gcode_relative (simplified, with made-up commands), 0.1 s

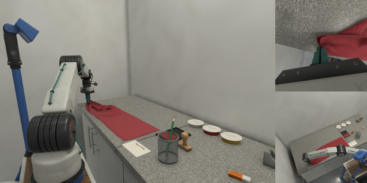R 530 710 56, 0 0 -100, 50 -86 0, 3. Camera 222 -655 402, 49 85 -20, 86 -50 -3

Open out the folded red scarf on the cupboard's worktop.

G91 G1 X1.2 Y5.2 Z-6.0 A0.0 B0.0 C0.0 S4.2
